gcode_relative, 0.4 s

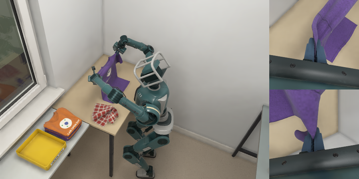R 388 -449 283, 34 -17 -93, 88 -29 38, 3. L 500 -107 258, 14 -68 -72, -99 -15 -6, 3. Base. Camera 118 1357 1649, 3 -71 -70, -99 -11 7

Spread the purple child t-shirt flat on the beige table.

T1 G91 G1 X0.0 Y0.0 Z0.0 A0.0 B0.0 C0.0 S6.1
T2 G91 G1 X0.0 Y0.0 Z0.0 A0.0 B0.0 C0.0 S5.1
M100 (base) 0.3 -0.1 0.0
